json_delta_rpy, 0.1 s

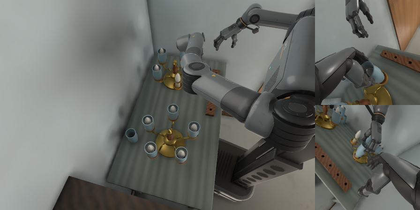R 341 -409 249, 0 -1 -100, 88 48 0, 76, tips 16 0 124, 28 93 125, 6 93 124, -13 40 66. L 469 -271 211, 0 1 -100, 23 97 1, 44, tips 16 -15 123, 26 -76 125, 6 -76 125, -14 -43 57. Base. Camera 252 499 1018, 30 -42 -86, -89 -46 -8

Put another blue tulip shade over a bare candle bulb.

{"left": {"position": {"x": 0.3, "y": 0.0, "z": -3.3}, "grip": 0.31}}
